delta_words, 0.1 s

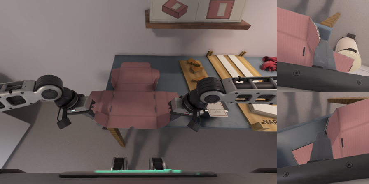R 148 435 184, -27 96 1, -96 -27 2, 0. L -203 435 191, 27 96 -1, -96 27 2, 0. Base. Head 0 53. Camera 490, 0 80 60, 100 0 0

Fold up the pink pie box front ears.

R left 39 up 11 away 1 tipleft 6 L right 38 up 11 tipright 6 open 1 B500500500
